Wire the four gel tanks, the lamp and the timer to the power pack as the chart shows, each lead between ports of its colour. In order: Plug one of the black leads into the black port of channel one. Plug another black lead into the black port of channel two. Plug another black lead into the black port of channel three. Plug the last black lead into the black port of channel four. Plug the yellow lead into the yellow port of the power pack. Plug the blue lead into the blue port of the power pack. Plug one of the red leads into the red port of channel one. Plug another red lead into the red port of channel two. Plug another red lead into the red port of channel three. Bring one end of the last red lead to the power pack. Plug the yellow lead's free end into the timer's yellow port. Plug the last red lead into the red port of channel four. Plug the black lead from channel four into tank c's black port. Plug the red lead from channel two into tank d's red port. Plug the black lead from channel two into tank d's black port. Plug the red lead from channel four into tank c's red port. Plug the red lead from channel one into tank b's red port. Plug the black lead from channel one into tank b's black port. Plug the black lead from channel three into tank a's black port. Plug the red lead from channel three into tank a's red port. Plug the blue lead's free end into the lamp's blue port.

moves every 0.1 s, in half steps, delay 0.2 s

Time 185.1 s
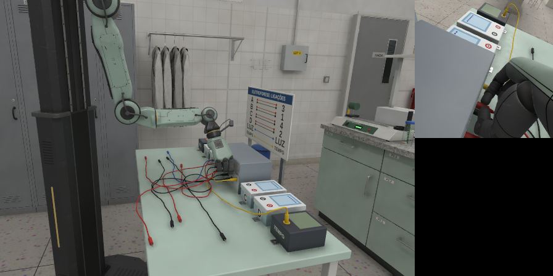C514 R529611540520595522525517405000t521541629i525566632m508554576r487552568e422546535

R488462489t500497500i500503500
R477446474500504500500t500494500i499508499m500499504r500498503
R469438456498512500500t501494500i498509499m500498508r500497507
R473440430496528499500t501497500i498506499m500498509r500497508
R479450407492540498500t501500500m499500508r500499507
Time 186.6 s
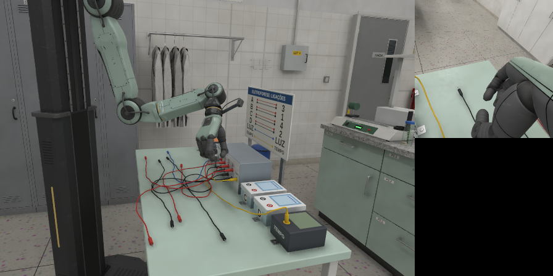C514 R516576478530594482440504420008t522537629i524577631m508552589r487549580e433543526

R487468425490536498500
R489476442494526499500
R493486468496514499500
hold
R500498500498502500500
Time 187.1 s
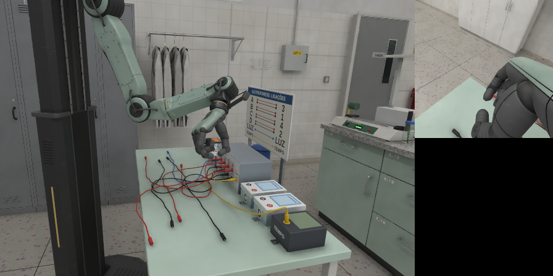C514 R512567456525591467417502444008t522537629i524577631m508552589r487549580e442540520

hold
hold
hold
hold
hold
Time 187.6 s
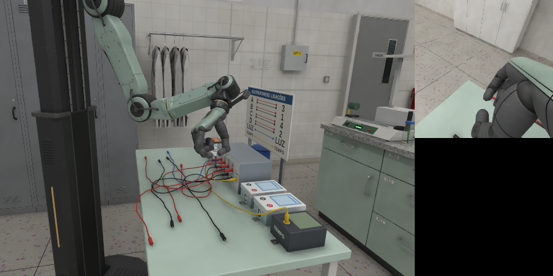C514 R512567456524591466416502445008t522537629i524577631m508552589r487549580e442540520

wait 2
R500502500
R500508500e502510500
R500518500e502520500
R500528500e502530500
R500538500e500536500
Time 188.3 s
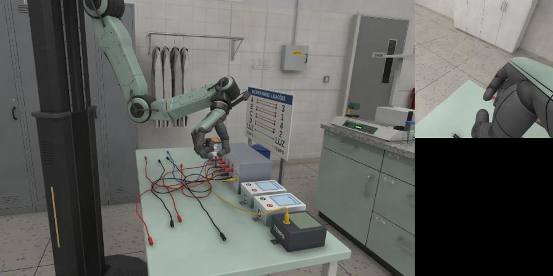C514 R512569456524591466416502445008t522537629i524577631m508552589r487549580e442542520

R500546500e498540500
R500548500e498540500
R500546500e500540500
R500542500e500540500
R500540500e500540500
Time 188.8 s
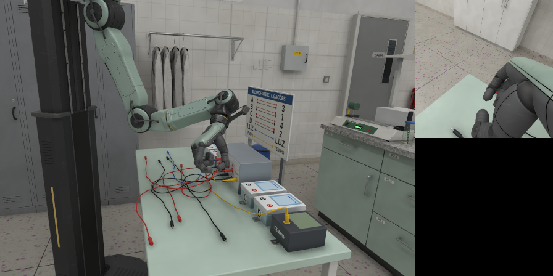C514 R512581456524591466416502445008t522537629i524577631m508552589r487549580e442553520

R500536500e500540500
R500538500e500540500
R500540500e500540500
R500540500e500540500
R500540500e500540500
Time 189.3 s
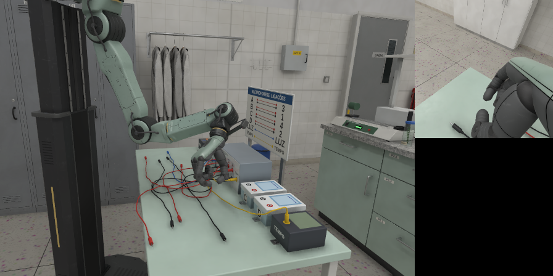C514 R512593456524591466416502445008t522537629i524577631m508552589r487549580e442564520

R500538500e500540500
R500538500e500540500
R500540500e500540500
R500540500e500540500
R500538500e500540500
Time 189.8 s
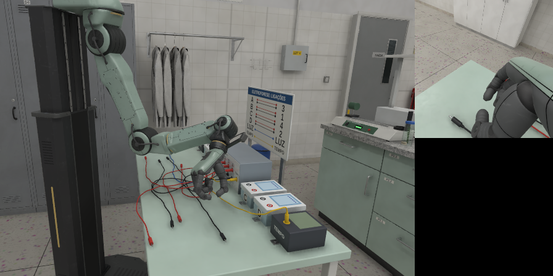C514 R512604456524591466416502445008t522537629i524577631m508552589r487549580e442575520

R500538500e500540500
R500538500e500540500
R500542502e500540500
R500540500e500540500
R500536500e500540500
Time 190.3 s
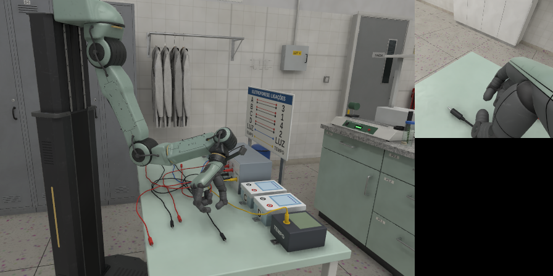C514 R512615456524591466416502445008t522537629i524577631m508552589r487549580e442586520

R500528500e502538499
R500518500e502528499
R500508500
hold
hold
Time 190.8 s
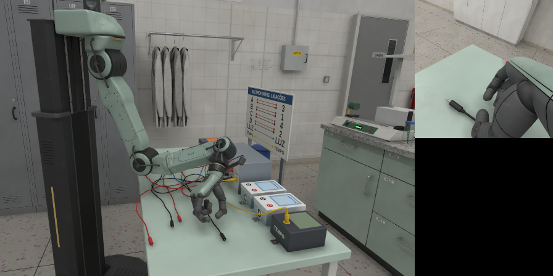C514 R512622456524591466416502445008t522537629i524577631m508552589r487549580e442595520

hold
R509508488501500502500
R520516476503500505500
R526520469505502505500
R527522465505502505500
